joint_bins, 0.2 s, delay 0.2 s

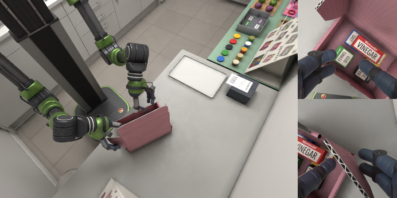R joints -6 24 98 47 -94 86, 669 -58 148, 49 18 -85, 26 -97 -5, 31, tips 0 -24 145, 12 24 147, -12 23 147. L joints -3 23 108 36 -96 116, 644 132 185, 35 2 -93, 24 -97 7, 31, tips 0 25 145, 12 -23 146, -12 -24 147. Torso joints 628. Base. Camera 943 -57 844, -41 28 -87, 68 73 -9

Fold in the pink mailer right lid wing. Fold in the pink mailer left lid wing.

135 132 120 138 108 104 61 128 128 128 128 128 128 128 128 128 145 132 112 157 110 76 64 128 128 128 128 128 128 128 128 128 128 128 128 128
